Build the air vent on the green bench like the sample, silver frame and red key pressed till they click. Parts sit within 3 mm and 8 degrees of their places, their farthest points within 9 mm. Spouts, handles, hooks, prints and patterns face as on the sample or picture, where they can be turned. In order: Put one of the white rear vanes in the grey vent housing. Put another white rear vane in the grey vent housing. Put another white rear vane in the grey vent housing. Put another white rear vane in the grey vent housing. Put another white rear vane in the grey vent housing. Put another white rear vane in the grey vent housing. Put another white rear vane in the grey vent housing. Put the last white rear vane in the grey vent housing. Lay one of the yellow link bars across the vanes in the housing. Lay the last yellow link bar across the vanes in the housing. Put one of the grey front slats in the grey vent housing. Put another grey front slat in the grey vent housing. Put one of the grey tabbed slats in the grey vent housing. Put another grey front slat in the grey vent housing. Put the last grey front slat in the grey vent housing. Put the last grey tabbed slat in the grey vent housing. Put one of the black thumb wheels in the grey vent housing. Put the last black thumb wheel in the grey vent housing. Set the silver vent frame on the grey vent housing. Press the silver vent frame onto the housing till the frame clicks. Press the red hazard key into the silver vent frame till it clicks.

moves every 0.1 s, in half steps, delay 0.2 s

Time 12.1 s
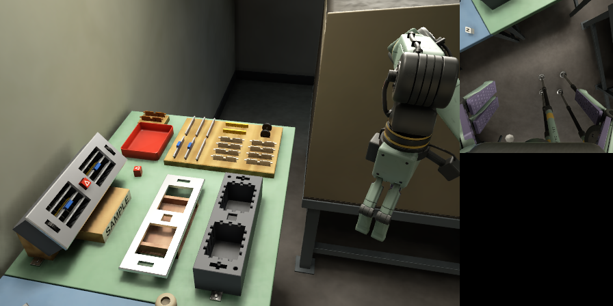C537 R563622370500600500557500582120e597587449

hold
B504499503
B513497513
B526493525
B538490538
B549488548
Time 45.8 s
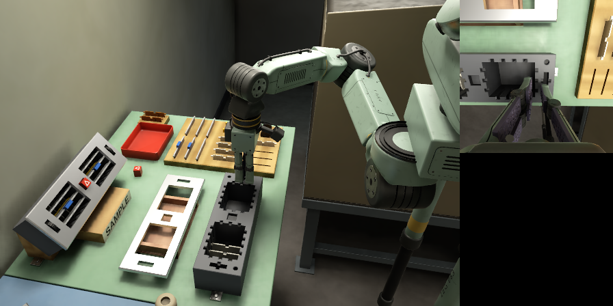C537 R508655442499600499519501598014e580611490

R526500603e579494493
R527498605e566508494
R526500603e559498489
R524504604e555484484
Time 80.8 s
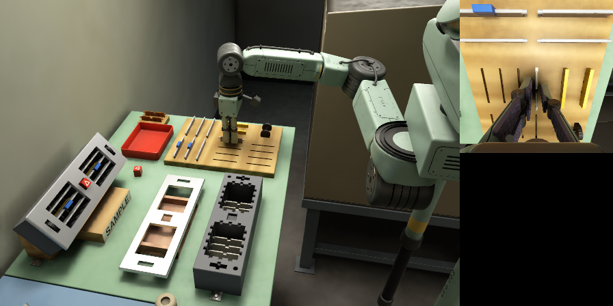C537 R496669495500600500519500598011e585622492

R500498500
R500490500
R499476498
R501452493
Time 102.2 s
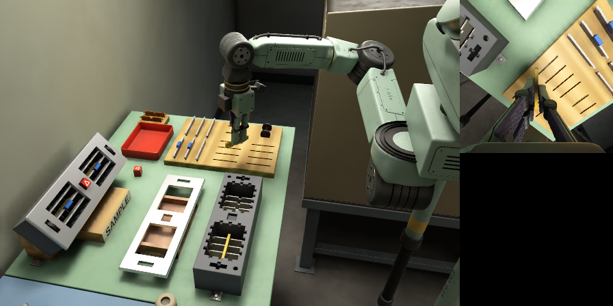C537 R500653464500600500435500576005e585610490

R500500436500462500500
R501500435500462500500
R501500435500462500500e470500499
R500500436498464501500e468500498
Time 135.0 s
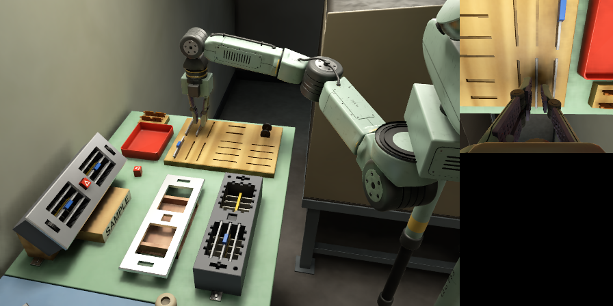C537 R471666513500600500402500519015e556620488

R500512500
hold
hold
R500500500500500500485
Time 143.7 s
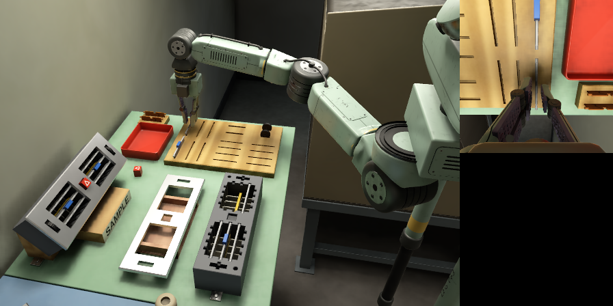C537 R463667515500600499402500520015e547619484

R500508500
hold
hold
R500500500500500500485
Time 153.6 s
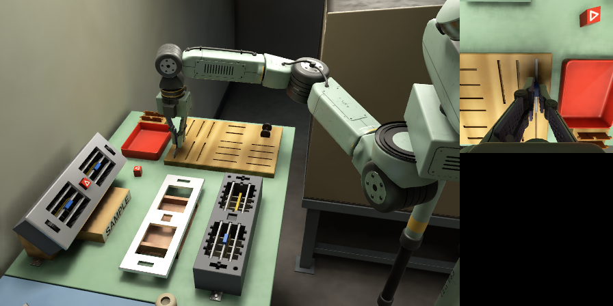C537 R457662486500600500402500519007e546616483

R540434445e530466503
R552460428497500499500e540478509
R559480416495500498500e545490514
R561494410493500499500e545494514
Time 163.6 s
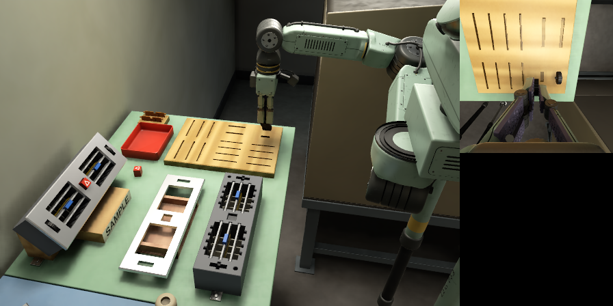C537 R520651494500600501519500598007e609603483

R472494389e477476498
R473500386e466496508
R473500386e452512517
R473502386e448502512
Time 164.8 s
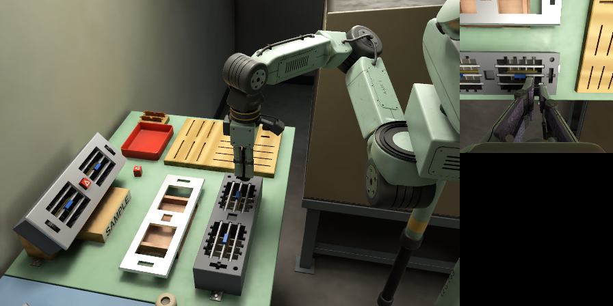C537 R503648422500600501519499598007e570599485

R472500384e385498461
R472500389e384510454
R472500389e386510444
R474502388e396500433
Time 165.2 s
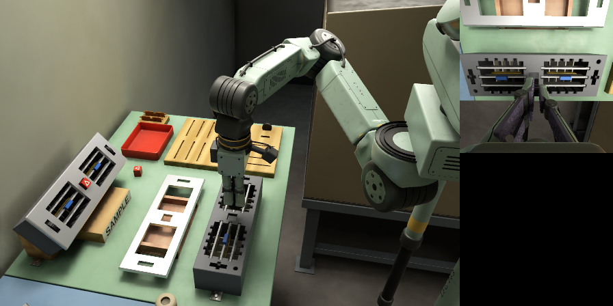C537 R497648398500600501519499598007e545599476

R474504392e399514429
R476510401e413514431
R481520425e441510447
R488524457
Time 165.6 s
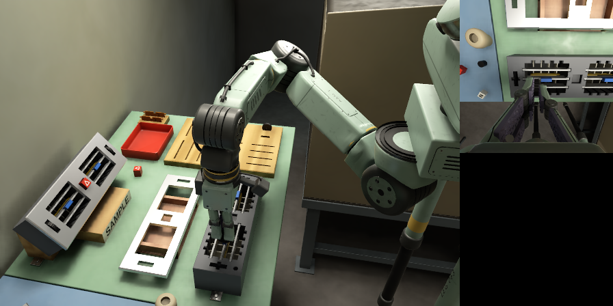C537 R493649378500600501519499598007e524601462

R496520482
hold
R500502500
hold
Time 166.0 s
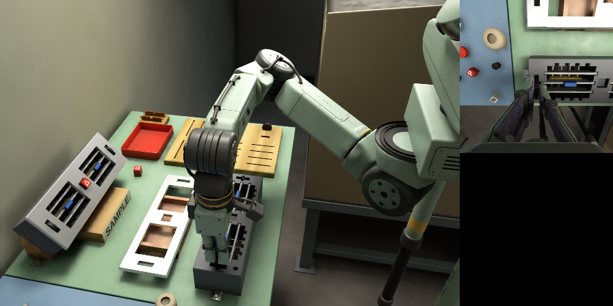C537 R491653372500600500519500598007e519602457

hold
R498502501
R498504501
R498508501500502500500
R500512500
R500514500
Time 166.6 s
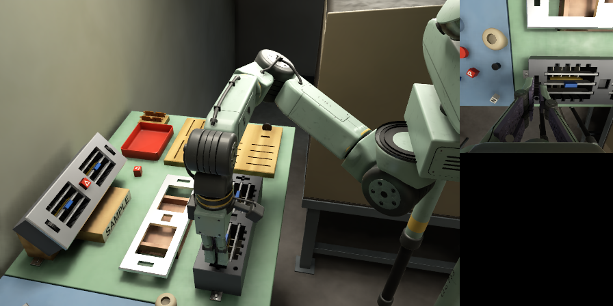C537 R491654372500600500519500598007e519602457

R500514500
R500514500
R500512500
R500508500
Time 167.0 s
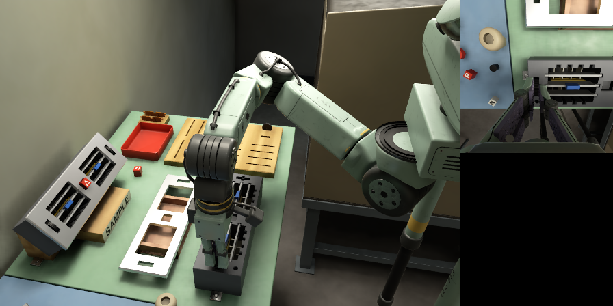C537 R491656372500600500520500598007e519603458

R500506500
hold
hold
hold
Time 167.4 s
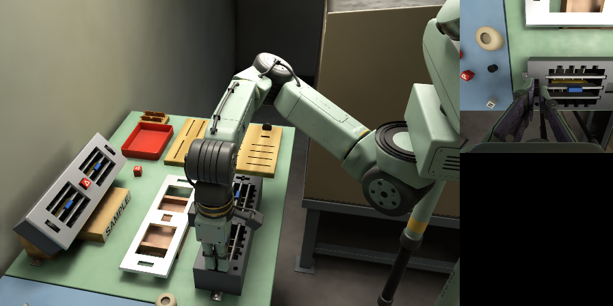C537 R491658372500600500520500598007e518604458

R500500500500500500510
R500500500500500500507
hold
hold
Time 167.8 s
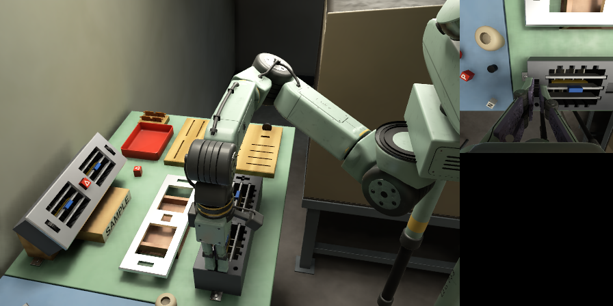C537 R491658372500600500520500598014e518604458

R500494500
R500482500
R503474512
R508472530
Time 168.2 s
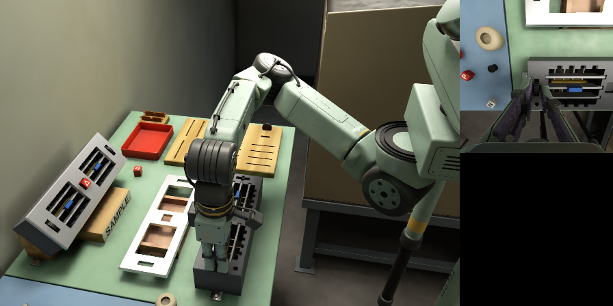C537 R491656372500600500520500598014e519604458

R513480558500500500504e543496543
R519488584
R524496604
R526500608
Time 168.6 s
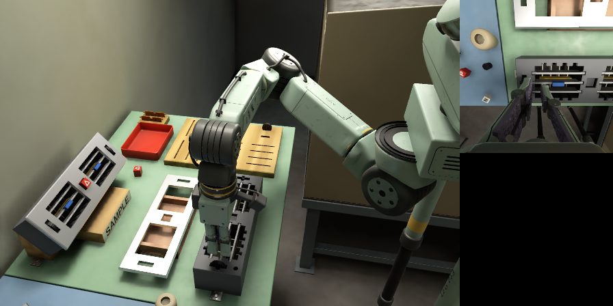C537 R494652383499600500520500598018e527603466

R527500609e589530568
R525500610e597524562
R526500612e612502552
R524500608e612502543
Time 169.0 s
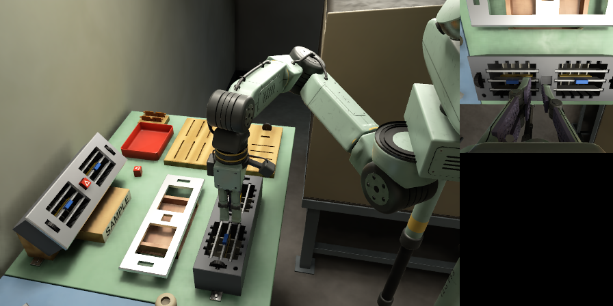C537 R500652409499600499520501598018e546610481

R526500612e616498532
R526500608e609498522
R526500608e604502516
R525500610e603492505
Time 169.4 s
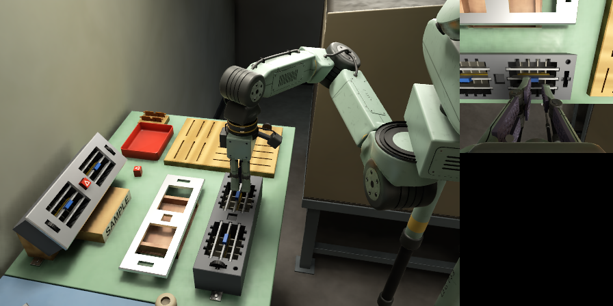C537 R505652429499600499520501598018e570610489

R526502612e594498501
R525500610e587494495
R524500608e578490491
R525500610e566498490
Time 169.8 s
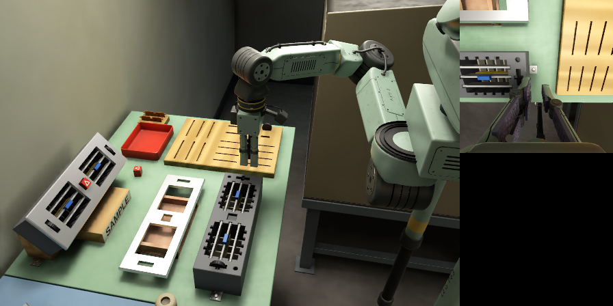C537 R510652452500600499519501598018e591610489

R526500608e553514494
R526500608e547502491
R525500610e544484485
R524500608e532490489
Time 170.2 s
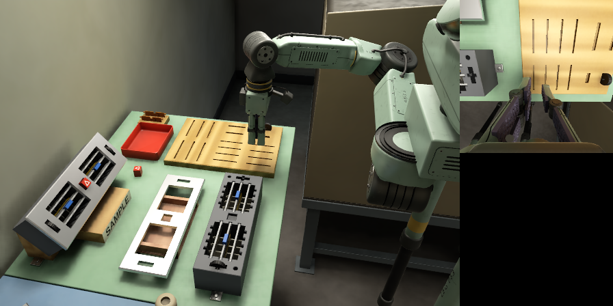C537 R516652476500600499520501598018e603611488

R525502610e522508496
R526506612e516518501
R522520600e508518503
R518538582
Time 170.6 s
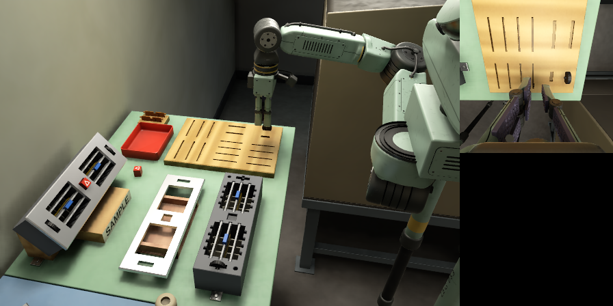C537 R521653499500600499520501598018e609611486

R511546559
R505542529
R500526509
R498512501
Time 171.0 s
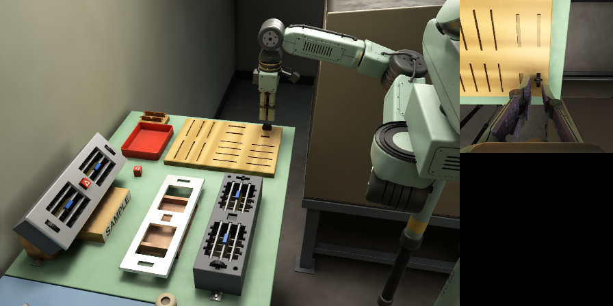C537 R524661512500600499520501598018e610616487

hold
R499500498
R499500498500498500500
hold
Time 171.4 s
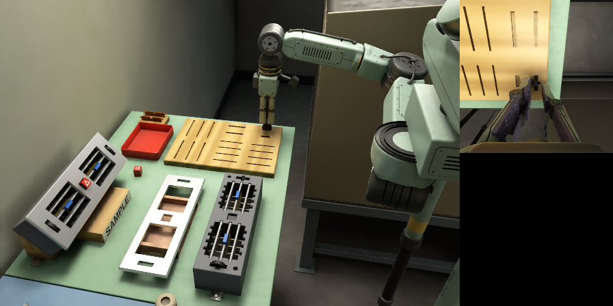C537 R524662512500600500520500598018e610617487

hold
R500510500
R500522500
R500526500
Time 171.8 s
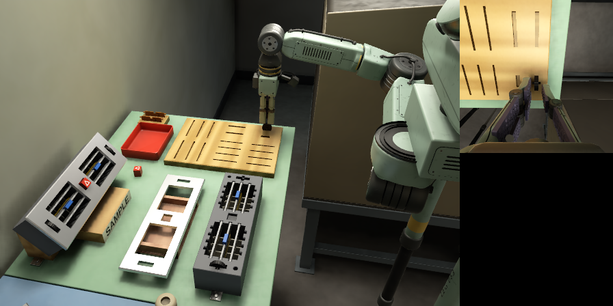C537 R524663512500600500519500598018e610618488

R500520500
R502512499
R502506499
hold
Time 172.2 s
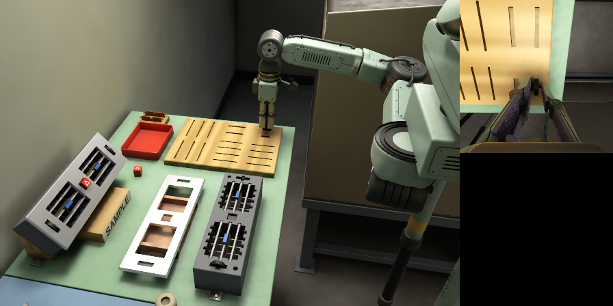C537 R524667512500600500519500598018e610620488

hold
R500500500500502500482
Re504494498
hold
hold
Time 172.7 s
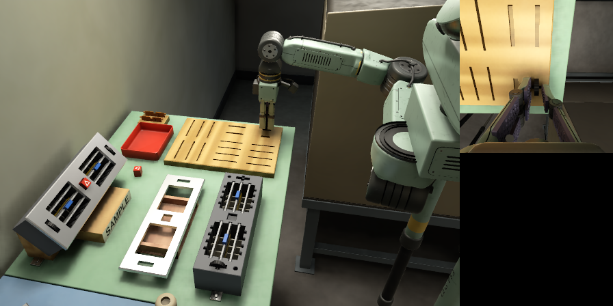C537 R524667512500600500519500598017e610620488

hold
hold
hold
hold
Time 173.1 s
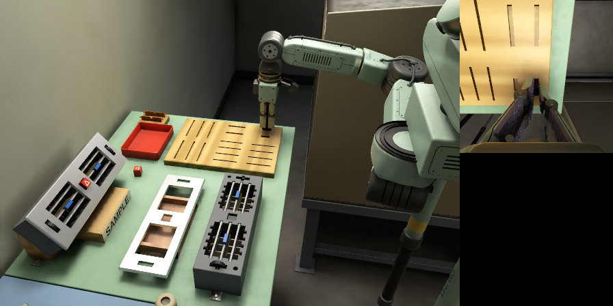C537 R524667512500600500520500598007e610620488

R498498501
R500488500
R499474498
R499448494
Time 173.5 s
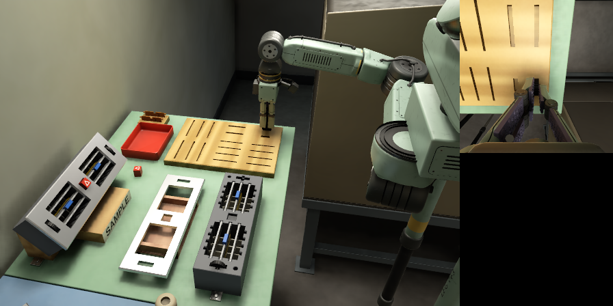C537 R524667512500600500520500598007e610619488

R496428487e492458493
R489424463
R483432437
R477454416
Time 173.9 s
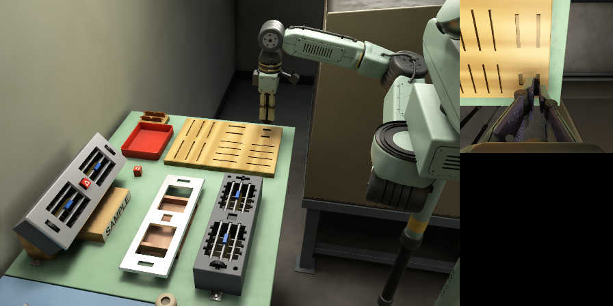C537 R523655509500600500520500598007e609612486

R475478403e488478497
R471494396e483478497
R470498394e478480500
R471500396e471482501
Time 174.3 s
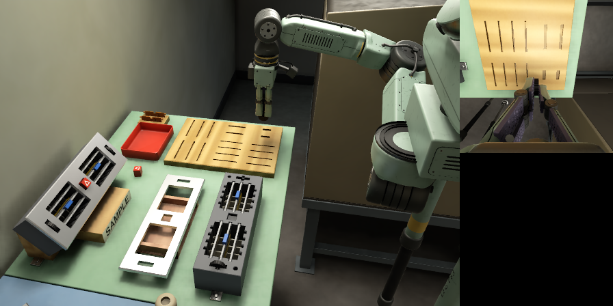C537 R519647491500600501520499598007e606607486

R471502396e467480501
R470502394e460478500
R470500394e453476499
R471500396e447474497
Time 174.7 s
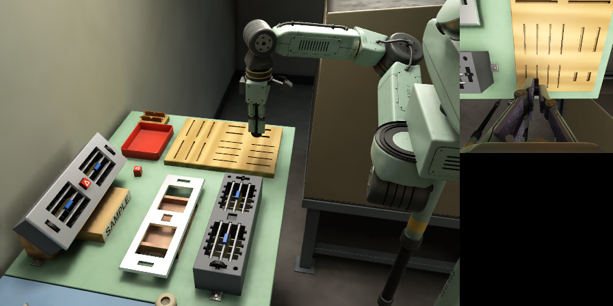C537 R512647466500600501520499598007e599602486

R472504398e437492504
R475512408e432514511
R478522424
R485528452
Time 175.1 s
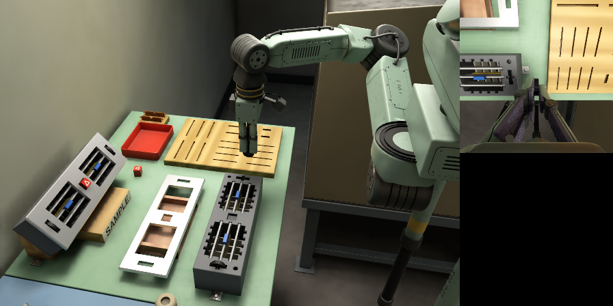C537 R507648447500600501520499598007e586600486

R494526478
R499516494
hold
hold
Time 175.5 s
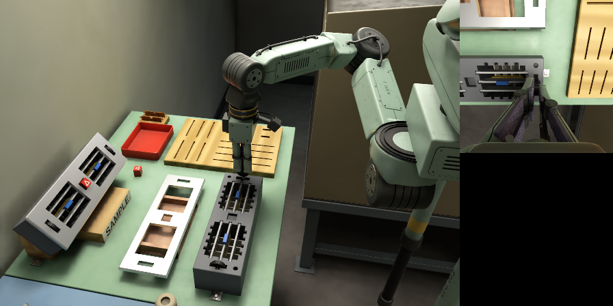C537 R504653439500600500520500598007e580601487

R498502501
R498506501
R500508500
R500510500
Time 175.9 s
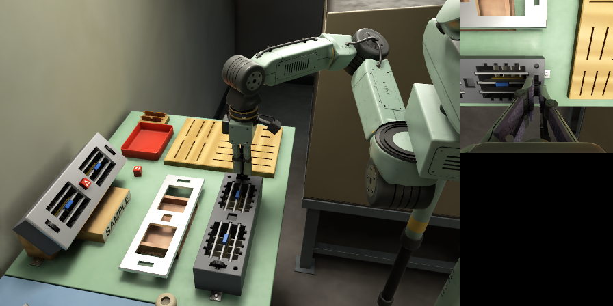C537 R504654439500600500520500598007e580601487

R500514500
R500516500
R500514500
R500512500
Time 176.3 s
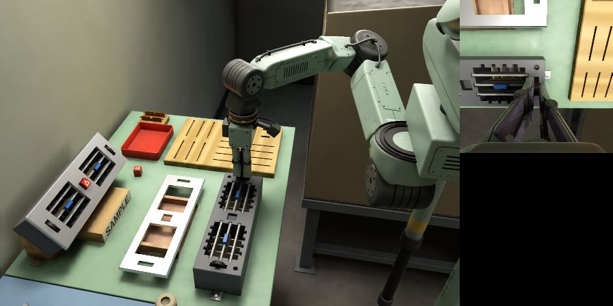C537 R504657438500600500520500598007e580603487

R500508500
R500506500
R500504500
hold
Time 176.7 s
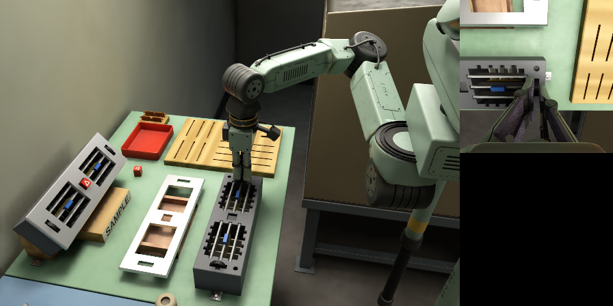C537 R504658439500600500520500598007e580604488

hold
R500500500500500500510
R500500500500500500507
hold
hold
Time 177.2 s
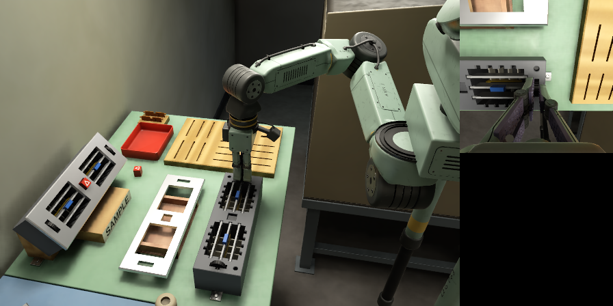C537 R504658439500600500520500598011e580604488

R500494500
R500484500
R491476495
R479472488
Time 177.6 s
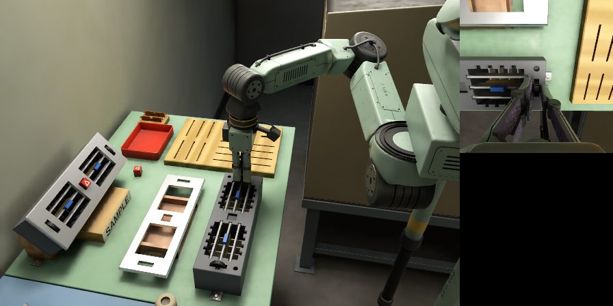C537 R504657438500600500520500598014e580603487

R457478476500500500540
R435488463500500500540e412504489
R417496454502500499540e393512486
R407500447500498500538e388502472
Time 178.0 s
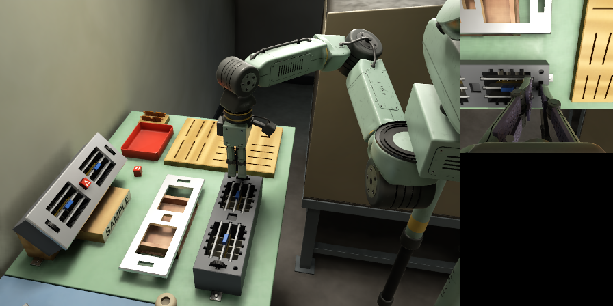C537 R498652435500600500520500598018e569601486

R408500449
R407500447
R409506451
R408516449
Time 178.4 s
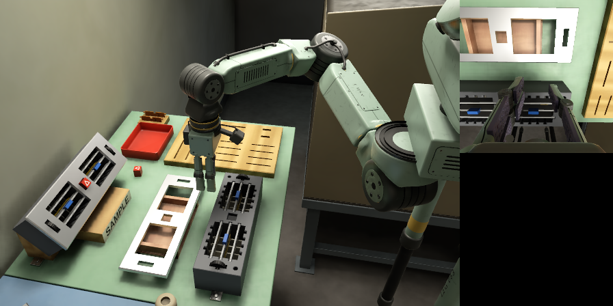C537 R479652424501600500519500598051e547602479

R421532456e428510457
R442550468e450516471
R464554482
R483544493
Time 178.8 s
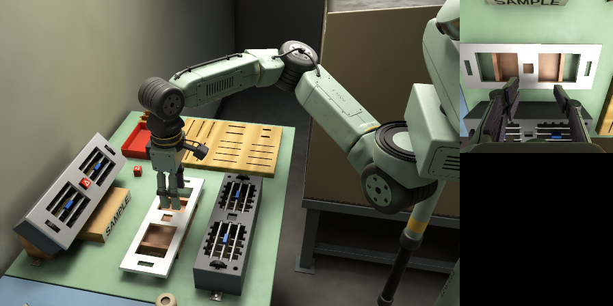C537 R460658414501600500519500598059e531604470

R497524499
R500510500
hold
hold
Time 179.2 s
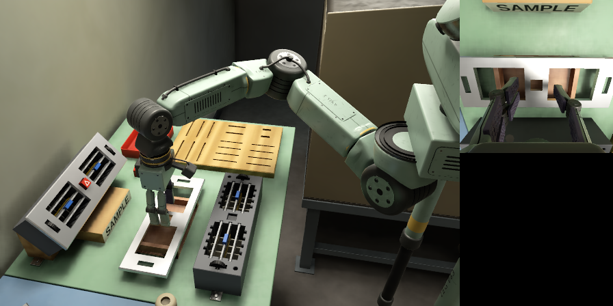C537 R458664413500600500519500598059e529607469

hold
R500510500
R500520500
R500522500
R498518501
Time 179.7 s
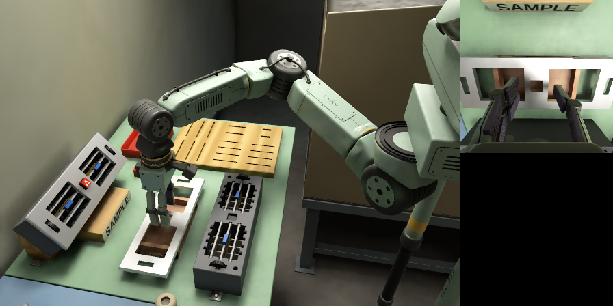C537 R458666413500600500519500598059e529608470

R500512500
R500508500
hold
hold
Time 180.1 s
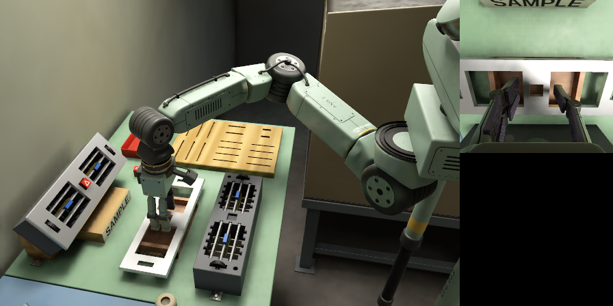C537 R458669413500600500519500598059e528610470

R500500500500500500460
R500500500500500500460
R500500500500500500460
R500500500500500500460
